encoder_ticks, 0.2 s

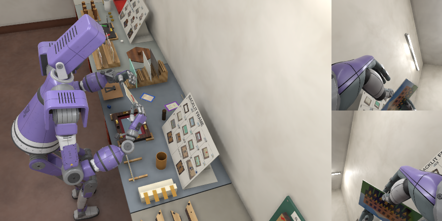R joints 12 20 -2 117 137 -44 -37, 390 -75 247, 3 99 14, 81 -11 58, 0, tips 15 42 124, 20 55 125, 4 52 125, -12 50 121. L joints 17 19 4 113 131 -54 -32, 398 92 253, -4 -100 6, -76 -1 -66, 22, tips 15 -28 125, 21 -65 125, 4 -65 125, -13 -66 122. Torso joints 442. Base. Camera 150 -1142 1388, 25 63 -73, 95 -32 4
2181,2273,2028,3380,3602,1548,1632,0,15,42,124,20,55,125,4,52,125,-12,50,121,2244,2263,2090,3337,3539,1429,1686,22,15,-28,125,21,-65,125,4,-65,125,-13,-66,122,442,0,0,2048

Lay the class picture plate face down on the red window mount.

2161,2333,2002,3475,3475,1681,1635,0,16,61,116,20,43,120,4,48,123,-12,49,121,2251,2394,2108,3372,3479,1440,1725,22,15,-28,125,21,-66,126,4,-65,125,-13,-66,122,442,0,0,2048
